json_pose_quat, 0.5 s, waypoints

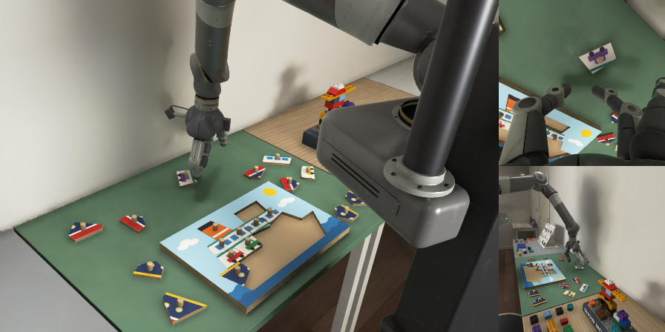R 607 175 80, 2 4 -100, 78 -62 0, 37, tips 0 -32 176, 30 125 157, 0 29 178, -30 125 157. Base. Camera -436 630 782, 74 -43 -52, -45 -89 9
{"arm": {"position": [0.607, 0.175, 0.080], "rotation": [0.012, -0.900, -0.434, -0.019], "gripper": 0.037, "thumb": [0.000, -0.032, 0.176], "index": [0.030, 0.125, 0.157], "middle": [0.000, 0.029, 0.178], "ring": [-0.030, 0.125, 0.157]}, "base": [0.000, 0.000, 0.000]}

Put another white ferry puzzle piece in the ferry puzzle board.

{"arm": {"position": [0.665, 0.192, 0.061], "rotation": [0.009, -0.953, -0.301, -0.029], "gripper": 0.038, "thumb": [0.000, -0.032, 0.175]}, "base": [0.000, 0.000, 0.001]}
